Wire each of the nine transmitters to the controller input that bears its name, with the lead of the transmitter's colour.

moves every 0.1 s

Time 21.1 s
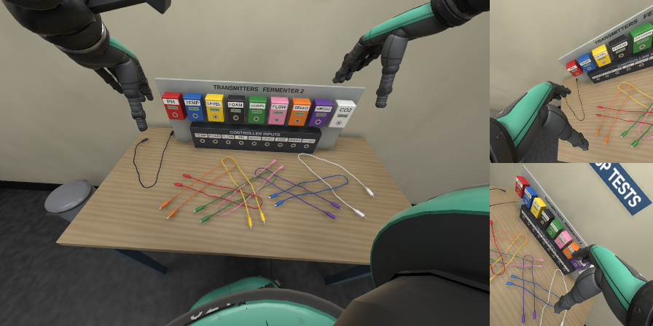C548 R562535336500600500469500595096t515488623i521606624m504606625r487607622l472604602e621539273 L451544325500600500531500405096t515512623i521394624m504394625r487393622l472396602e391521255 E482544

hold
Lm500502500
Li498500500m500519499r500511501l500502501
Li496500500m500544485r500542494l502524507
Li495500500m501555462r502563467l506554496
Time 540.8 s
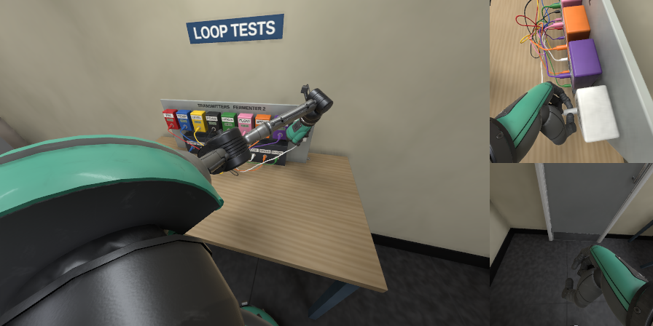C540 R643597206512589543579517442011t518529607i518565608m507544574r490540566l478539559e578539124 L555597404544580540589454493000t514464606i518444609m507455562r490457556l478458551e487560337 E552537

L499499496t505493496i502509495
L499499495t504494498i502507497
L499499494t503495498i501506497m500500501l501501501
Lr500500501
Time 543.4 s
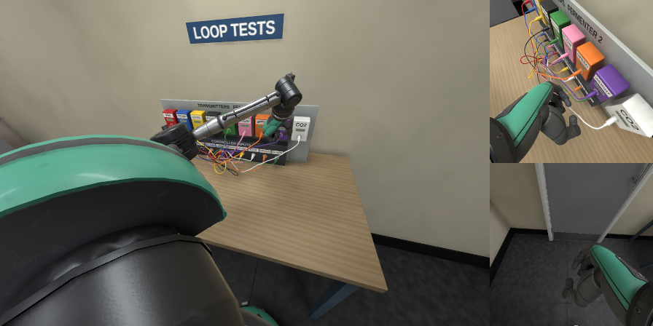C540 R643597206512589543579517442011t518529607i518565608m507544574r490540566l478539559e578539124 L531584389551583522581463455010t518471606i518435608m507457574r490460566l479461560e450556339 E552537

L479499504502519503500
L481500504502519503500
L482501504502519503500
L483503503503519503500
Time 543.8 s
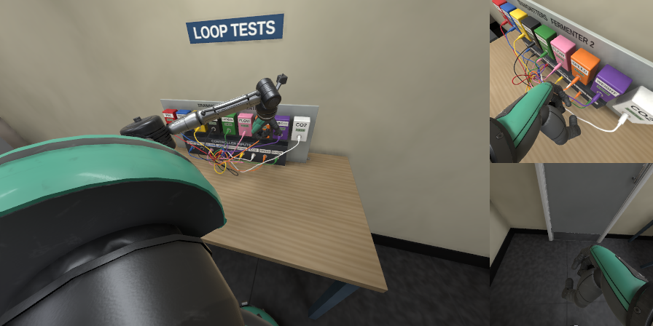C540 R643597206512589543579517442011t518529607i518565608m507544574r490540566l478539559e578539124 L523584391551585510567468433010t518471606i518435608m507457574r490460566l479461560e437548337 E552537

L485504503503519503500
L487505502503518503500
L488506501503518502500
L489508499504519502500
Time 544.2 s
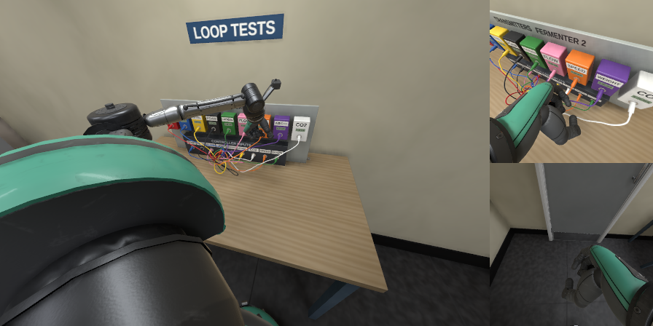C540 R643597206512589543579517442011t518529607i518565608m507544574r490540566l478539559e578539124 L517587391549587500548473416010t518471606i518435608m507457574r490460566l479461560e428538333 E552537

L490508498504519502500
L493509497504519501500
L494510495504519501500
L496511494503517501500
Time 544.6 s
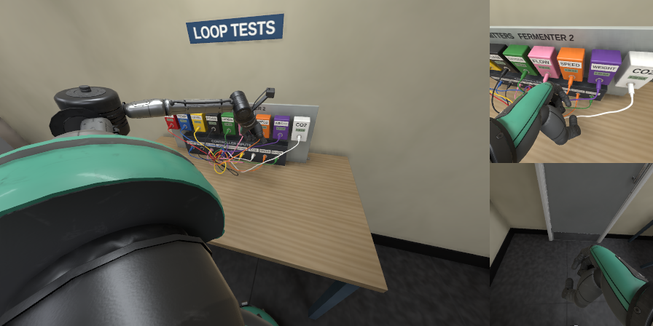C540 R643597206512589543579517442011t518529607i518565608m507544574r490540566l478539559e578539124 L513591389546589492523479405010t518471606i518435608m507457574r490460566l479461560e423528329 E552537

L498510493503515501500
L500510491502511500500
L501510490501506500500
L502509491
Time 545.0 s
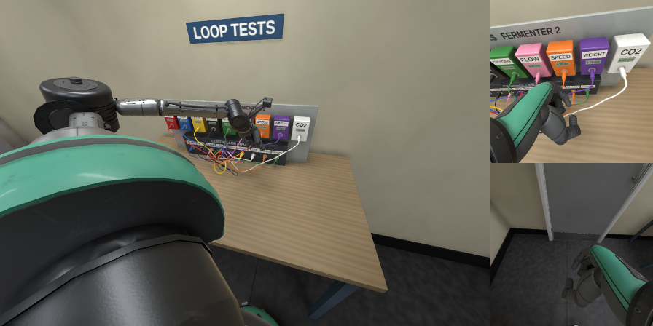C540 R643597206512589543579517442011t518529607i518565608m507544574r490540566l478539559e578539124 L513595386543589487507482402010t518471606i518435608m507457574r490460566l479461560e421525327 E552537

hold
L500501498500500500500
hold
hold
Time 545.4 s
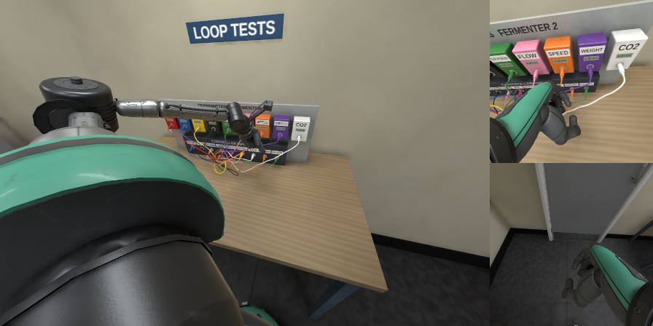C540 R643597206512589543579517442011t518529607i518565608m507544574r490540566l478539559e578539124 L513597384543589487506482402010t518471606i518435608m507457574r490460566l479461560e421525327 E552537

L499496496t499506500i499494500
L497491491t499508500i499490500
L495485485t499509500
L494480479e490481486
